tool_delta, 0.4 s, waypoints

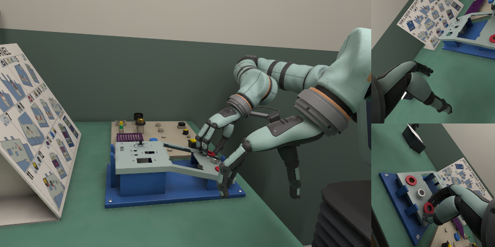R 76 252 610, -25 97 -6, -80 -24 -55, 26, tips 13 20 104, 21 59 105, 5 59 105. L 114 190 333, 0 100 0, 100 0 -2, 81, tips 13 10 103, 17 -88 105, 3 -88 105. Base. Camera 294, 2 29 96, 100 -7 0

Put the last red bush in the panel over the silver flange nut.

R500500501500500500513t500493500i499508500m500504500 L500500500t500501500i500500500m500500500
